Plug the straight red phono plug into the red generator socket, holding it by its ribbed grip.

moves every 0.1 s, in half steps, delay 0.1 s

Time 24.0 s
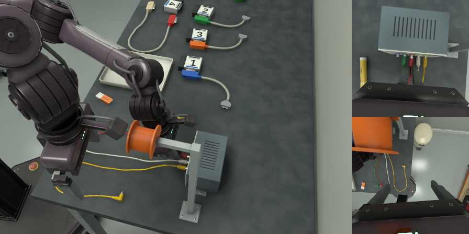C554 R458628314500600500491500400110e391548279 L500688353533594492476500403011e420615410

L496496501499500498509
hold
hold
L496498501500500500490
hold
hold
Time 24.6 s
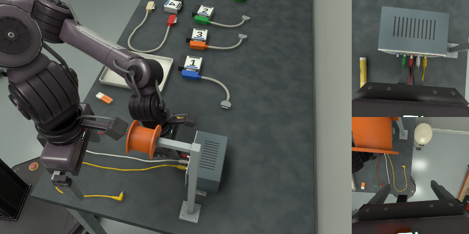C554 R458628314500600500491500400110e391548279 L500688353533594492476500403011e420615410

L496498501497500500510
L496498501497500500503
L496498501500502500500
hold
hold
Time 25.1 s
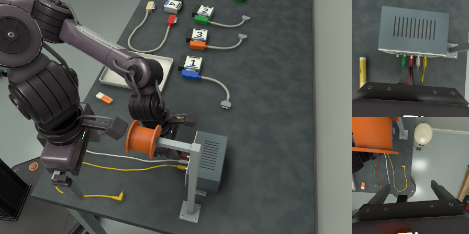C554 R458628314500600500491500400110e391548279 L500688353533594492476500403010e420616410

L494498502
hold
hold
hold
hold
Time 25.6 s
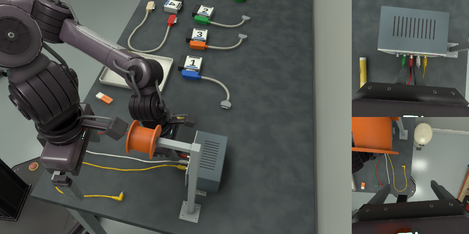C554 R458628314500600500491500400110e391548279 L500688353533594492475500403015e420615410

hold
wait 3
L494496502
hold
hold
hold
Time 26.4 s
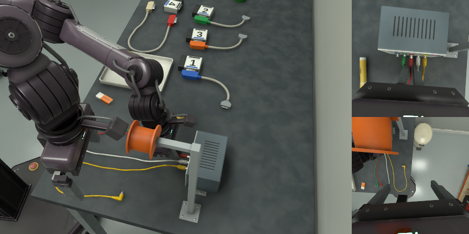C554 R458628314500600500491500400110e391548279 L500688353533594492476500403012e420616410

L494496502500500500503
L494496502500500500503
L494496502499500498503
L494496502499500498503
L495496504498500501496
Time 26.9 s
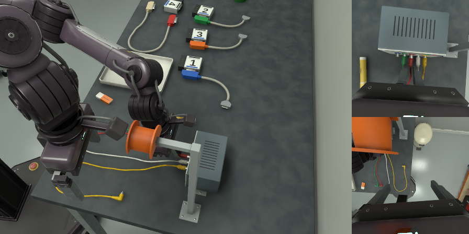C554 R458628314500600500491500400110e391548279 L500688353533594492476500403014e420616411

hold
hold
hold
L497498502
L497498502
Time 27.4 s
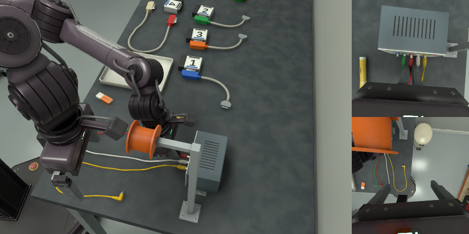C554 R457628314500600500491500400110e391548279 L500688353533594492476500403010e420616410

hold
hold
L497498502500500500497
L500498503
hold
L500496503
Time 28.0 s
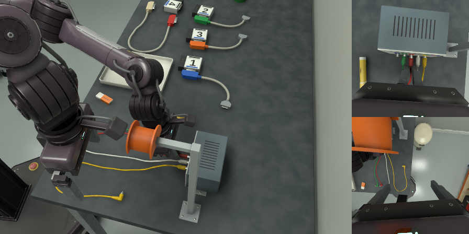C554 R457628314500600500491500400110e391548279 L500688353532594492476500403010e420615409

L501496502
L502496503500500497500
L506494501
L508494501
L513492500
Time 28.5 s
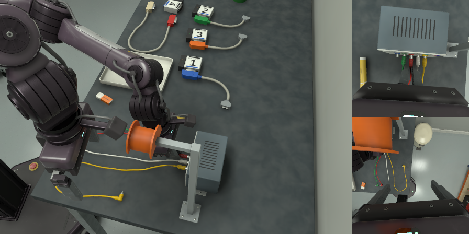C554 R457628314500600500491500400110e391548280 L500688353532594492475500403009e420614408

L517490499
L522488498
L525488496
L525490496e498492488
L525490496e499502498
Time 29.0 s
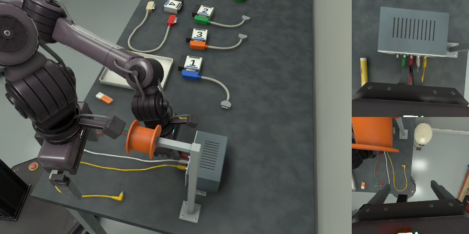C554 R457628315500600500491500400110e392548280 L501688353530595493475501403009e419611403

hold
hold
L523490497
hold
hold
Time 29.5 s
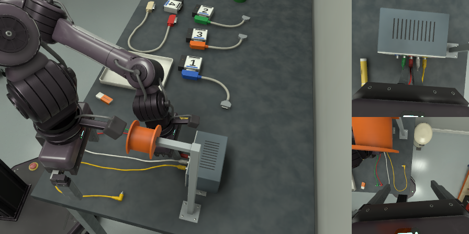C554 R457628315500600500491500400110e392548280 L501688353530595493475500403010e419611403

L517492496
L512494498
L507496499
L503496500
hold
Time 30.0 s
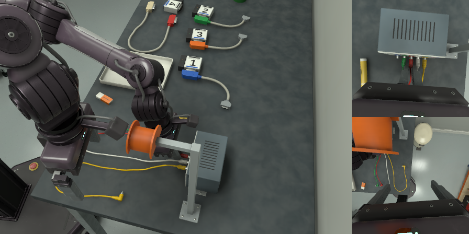C554 R458628314500600500491500400110e392548280 L501688353531595492475500403010e419613406

hold
L501496502498500497510
L498496501
L497498502
L494498502
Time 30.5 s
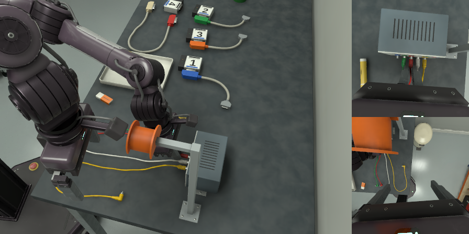C554 R458628314500600500491500400110e391548279 L501688353532594492475500403010e420615409

L493498503499500498504
L491500505
hold
hold
L490500503
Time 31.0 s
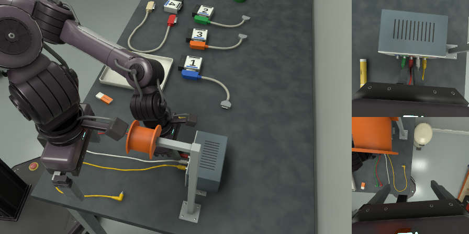C554 R458628314500600500491500400110e391548279 L501688353533594491475500403013e420616410

hold
hold
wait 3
L493498503500500500495
L495498504500500500495
L498498501500500500495
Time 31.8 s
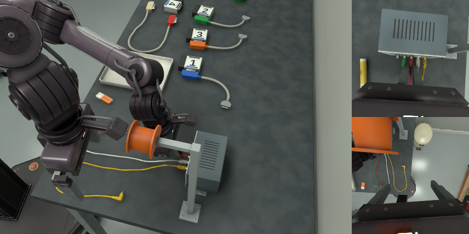C554 R458628314500600500491500400110e391548279 L501688353534594491475500403011e419616410

L501498502
L503498500
L506498501
L508496501
L513494500
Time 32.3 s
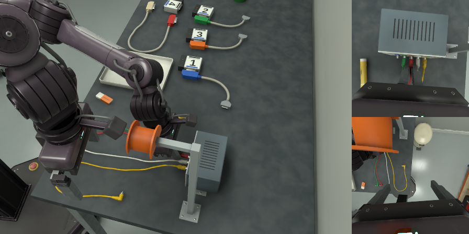C554 R457628314500600500491500400110e392548280 L501688353532594492475500403010e419614407

L517494499499498498500
L520492497
L525492496e498490484
R503502500 L527490496e498498494
Le499498496
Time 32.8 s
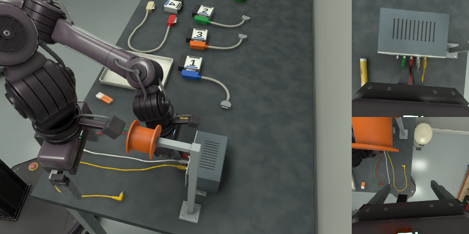C554 R457628315500600500491500400110e392548280 L501688353529595493475500403010e419611403

L529490495
hold
hold
hold
hold
L529492498e500510510
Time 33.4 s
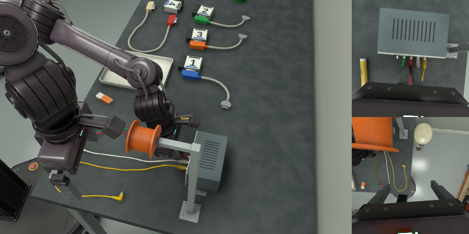C554 R457628315500600500491500400110e392548280 L501688353529595493475500403010e419610402

Le500514513
L529494498
Le499508506
L529496498
hold
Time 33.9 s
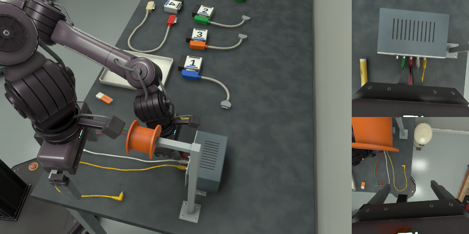C554 R457628315500600500491500400110e392548280 L501688353529595493475500403010e418613403

hold
L524496498
L518498501
L512500503
L508500504
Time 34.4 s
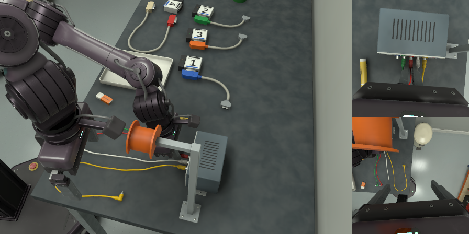C554 R457628314500600500491500400110e392548280 L501688353530595492475500403010e418615405

L507500502
R498498501
hold
hold
L504498502499498496510
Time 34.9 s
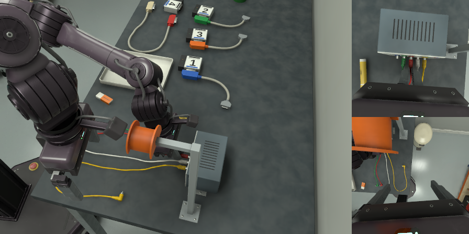C554 R457628314500600500491500400110e392548280 L501688353532595492475500403010e418617408

L500498503499498496503
L495498504
L491500505499500498500
L487500506
L485500507
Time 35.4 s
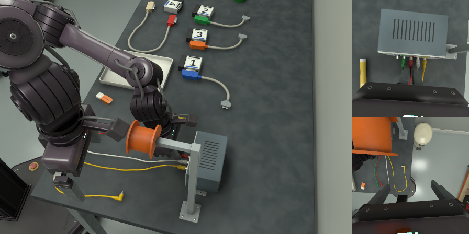C554 R458629314500600500491500400110e391548279 L501688353533594491475500403010e418620411

L482500507
L481500508
hold
hold
L481500508507500502500
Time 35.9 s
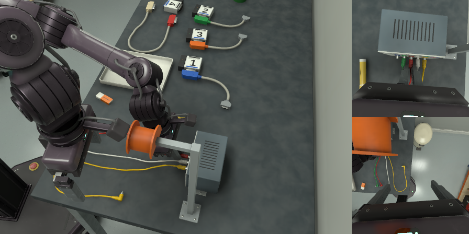C554 R458629314500600500491500400110e391548279 L501688353534593491475500403010e418622413

L481500508511500501500
L481500508513500500500
L481500508511500501500
L489498506506498501500
R500500503 L497498502
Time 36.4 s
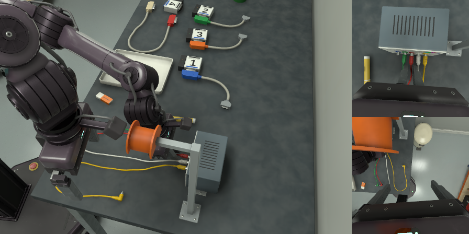C554 R457628314500600500491500400110e391548279 L499688354535594499476508403013e417620410

hold
hold
L498498501494500502497
L498496501487500503500
L501496502488500502500
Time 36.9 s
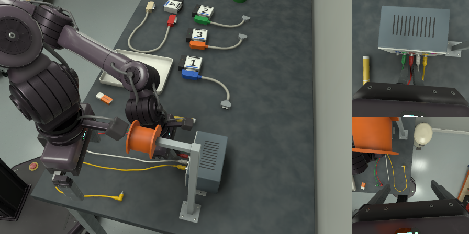C554 R458628314500600500491500400110e391548279 L500688353534594495476504403013e418620411

L501496502493500501500
L501498502496500501500
hold
L500496503
hold
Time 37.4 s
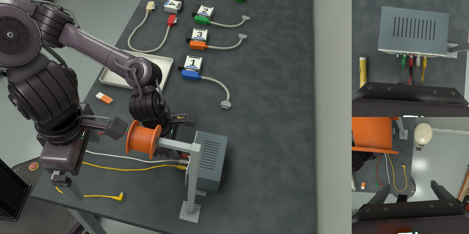C554 R457628314500600500491500400110e391548279 L500688353533594492476500403009e418620411

R498500501
hold
L498496501499500498497
R497498502 L500496503
L501496502
hold
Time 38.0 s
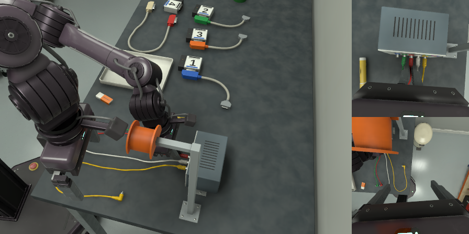C554 R457628314500600500491500400110e391548279 L500688353533594491476499403009e418620411

L501498502
hold
hold
L504496502
hold
L506496501
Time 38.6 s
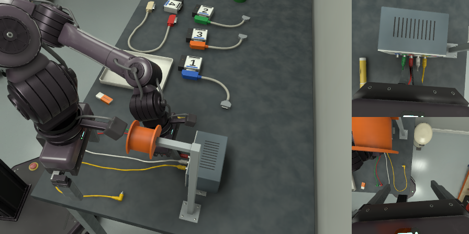C554 R457628314500600500491500400110e392548279 L500688353532594491475499403009e418619410

L507496502
L510494500
L513494500500500497500
L517492499
L519492498
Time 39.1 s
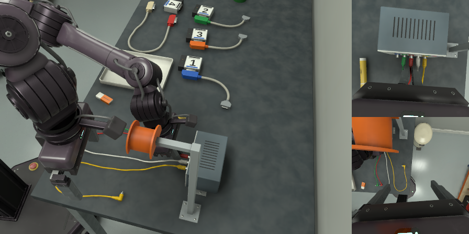C554 R457628315500600500491500400110e392548280 L501688353531595492475500403009e418617408

L520490497
L523490497
L523490497
L526488497
hold
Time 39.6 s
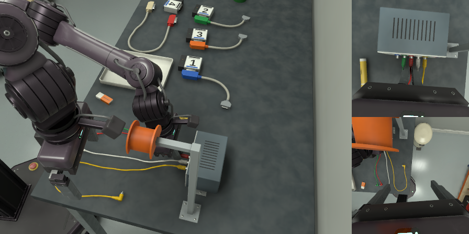C554 R457628315500600500491500400110e392548280 L501688353530595492474500403009e418614405

hold
L519492498
L512494498
L507496499
L503496500
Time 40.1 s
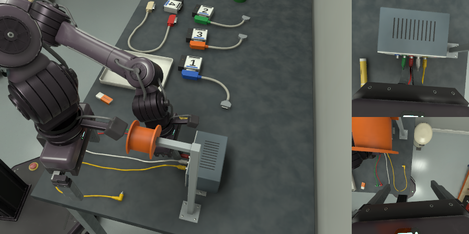C554 R458628314500600500491500400110e392548280 L501688353531595492475500403009e419616406

hold
hold
L503496500498498497504
R498498501
hold
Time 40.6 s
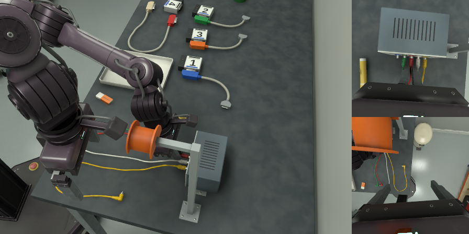C554 R457628314500600500491500400110e392548279 L501688353532594492476500403009e418618409

L497496502
L493494503500500497504
L487490506500500497495
L481482505499500498497
L479470506
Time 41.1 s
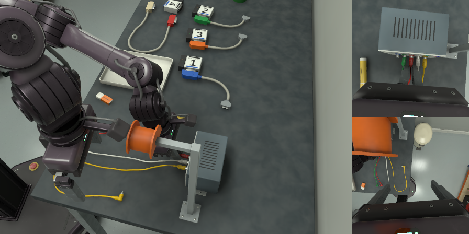C554 R458629314500600500491500400110e391548279 L500688353533594492476500403008e418620411

L482462507499500498505
L482458507
L482460507
L490478503
L497494502501500502500
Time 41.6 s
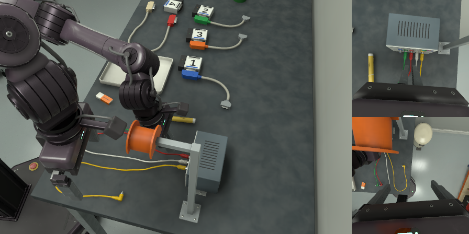C554 R457628314500600500491500400110e391548279 L496678354534594491476500403009e418622415

hold
R497500502 L497498502
hold
Le506486498
L496498501e513470497
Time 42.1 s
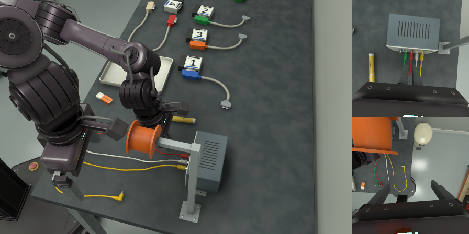C554 R458628314500600500491500400110e391548279 L496678354533594492476500403009e419620415

Le516460498
Le513462497
Le512462496
Le511462494
Le509462493
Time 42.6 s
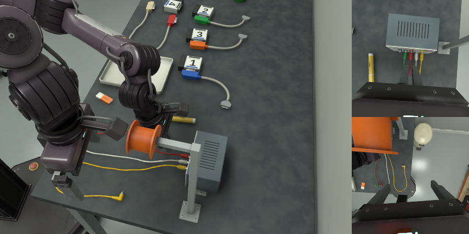C554 R458628314500600500491500400110e391548279 L496678354533594492476500403009e423611416

Le507466492
Le505468491
Le504468489
Le503470488
Le501470489
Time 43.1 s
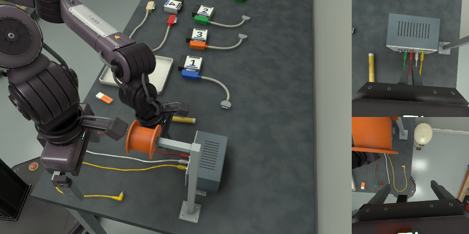C554 R458628314500600500491500400110e391548279 L496678354533594492476500403009e424602415

Le502468483
Le500468484
Le499470486
L489488509500500500540e500468503
L473468521500500500540
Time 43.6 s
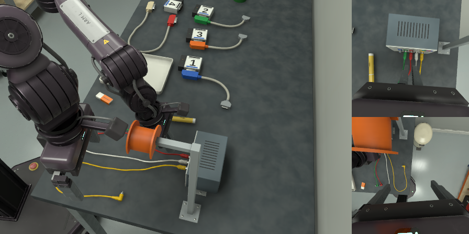C554 R458628314500600500491500400110e391548279 L496677354533594492476500403009e425592415

L462452533500500500540
L456442535500500500540
L458446534500500500540
L463454527498500501540
L474468518500500500538e497476522
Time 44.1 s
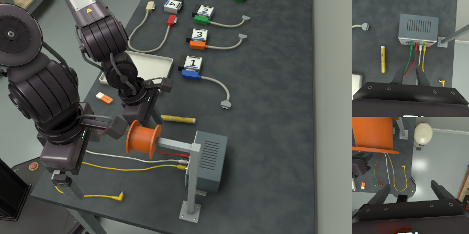C554 R457628315500600500491500400110e391548279 L485664363533594491476500403046e426583432

L487486510e498482504
hold
hold
hold
hold
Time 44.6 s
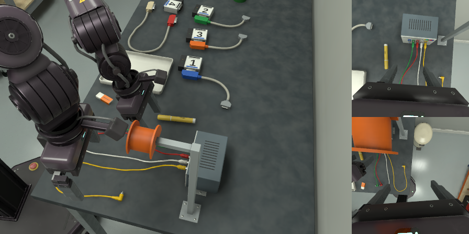C554 R458628314500600500491500400110e391548279 L484662364534594492476500403070e426581433

hold
hold
hold
hold
hold
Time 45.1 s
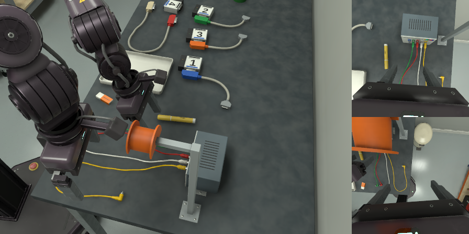C554 R458628314500600500491500400110e391548279 L484662364534594492476500403070e426581433

hold
hold
hold
hold
hold
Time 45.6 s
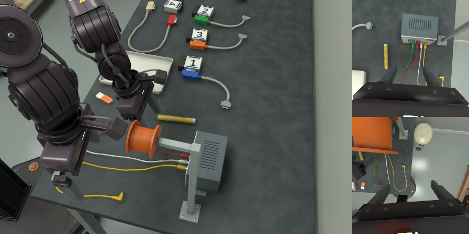C554 R458628314500600500491500400110e391548279 L484662364533594492476500403070e426581433

done
